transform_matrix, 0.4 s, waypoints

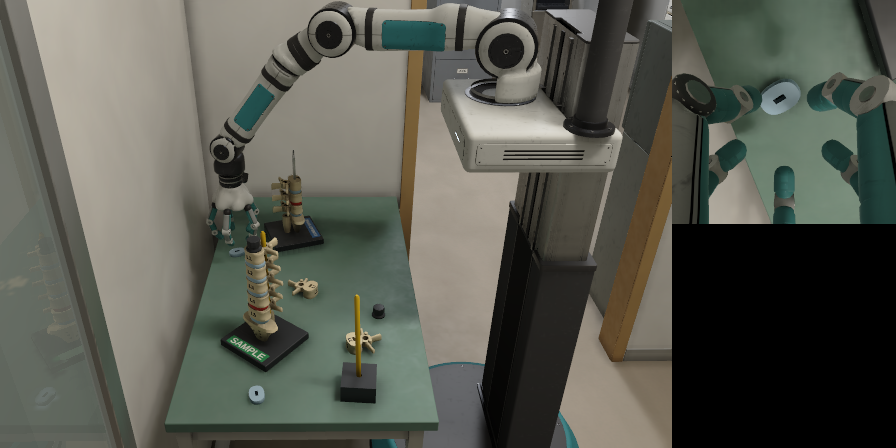R 673 -159 812, 0 0 -100, -43 90 0, 64, tips 0 -40 147, 39 -13 146, 23 32 146, -23 33 146, -38 -12 147. Base. Camera 396 1250 1679, 1 -86 -51, -100 -1 0
matrix: -0.903 -0.429 0.001 0.673 -0.429 0.903 -0.002 -0.159 0.000 -0.002 -1.000 0.812; gripper: 0.064; thumb: 0.000 -0.040 0.147; index: 0.039 -0.013 0.146; middle: 0.023 0.032 0.146; ring: -0.023 0.033 0.146; little: -0.038 -0.012 0.147
base: 0.000 0.000 0.000

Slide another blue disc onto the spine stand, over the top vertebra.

matrix: -0.908 -0.418 0.001 0.673 -0.418 0.908 -0.001 -0.159 -0.001 -0.002 -1.000 0.765; gripper: 0.058; thumb: 0.000 -0.037 0.147; index: 0.035 -0.012 0.146; middle: 0.022 0.030 0.146; ring: -0.021 0.029 0.146; little: -0.035 -0.011 0.147
